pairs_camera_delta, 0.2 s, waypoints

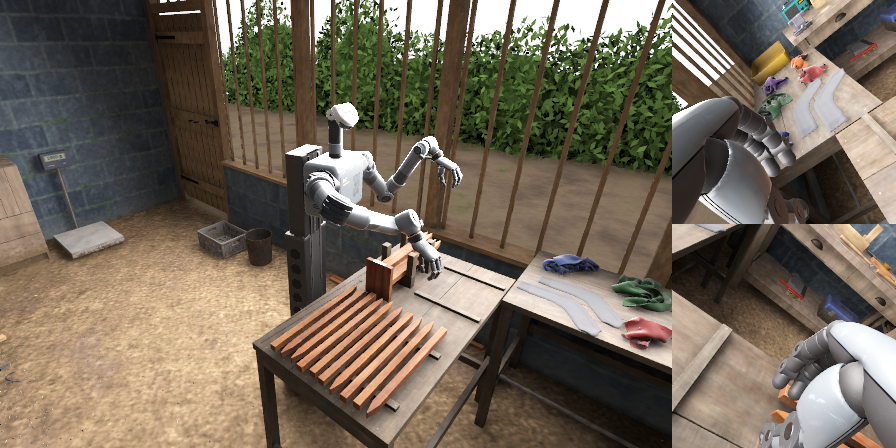R 359 187 1489, 0 90 44, 71 31 -63, 33, tips 17 22 124, 26 72 125, 6 72 124, -15 72 121. L 551 -193 1867, 15 93 32, -77 -9 63, 32, tips 17 -23 123, 26 -71 125, 6 -71 124, -15 -72 121. Base. Camera 1815, 0 -90 -44

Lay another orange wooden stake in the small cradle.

R: position x=-32 y=+108 z=-126 rotation rx=+0.0 ry=-2.7 rz=-1.3 grip=-1 thumb thumb_x=+0 thumb_y=+0 thumb_z=+0 index index_x=+0 index_y=-1 index_z=+0 middle middle_x=+0 middle_y=+0 middle_z=+0 ring ring_x=+0 ring_y=-1 ring_z=+0 | L: position x=+0 y=-1 z=+0 rotation rx=+0.1 ry=-0.2 rz=+0.0 grip=+1 thumb thumb_x=+1 thumb_y=+1 thumb_z=+0 index index_x=+0 index_y=+0 index_z=+0 middle middle_x=+0 middle_y=+0 middle_z=+1 ring ring_x=+0 ring_y=+0 ring_z=+0 | base forward=+0 left=+0 turn_left=+0.0
